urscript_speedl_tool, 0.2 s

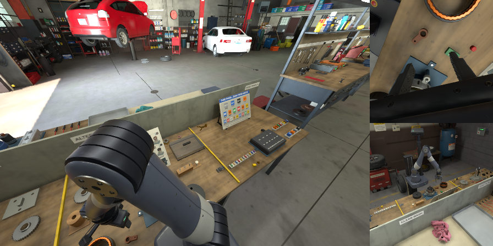R -279 677 144, 1 100 1, -99 1 17, 67. Base. Camera 821, 0 63 78, 100 0 0

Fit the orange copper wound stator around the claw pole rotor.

speedl(in_tool([0.169, 0.125, 0.082, 0.00, 0.00, 0.00]), a=5)
rq_move(100)
set_base([0.000, 0.000, 0.00])
